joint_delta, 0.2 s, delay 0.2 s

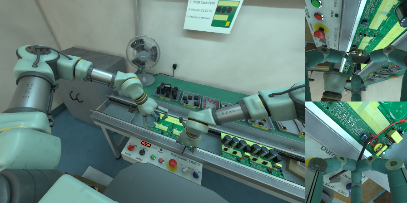R joints 102 7 -130 108 -117 60 -15, 445 4 109, 14 -3 -99, 22 -97 6, 0, tips 0 -6 134, 4 4 132, -7 5 134. L joints 108 50 -123 119 -94 45 95, 454 174 216, 12 -50 -86, 73 63 -26, 49, tips 0 33 134, 28 -16 134, -28 -16 134. Torso joints 370. Base. Head 22 42. Camera 104 76 684, 68 26 -68, 38 -93 3

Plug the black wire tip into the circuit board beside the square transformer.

R511520475563371484472513t500517485i483489481m523486477 L501499500500499500500501t500500501i500500500m500500500 B500500500 E500500
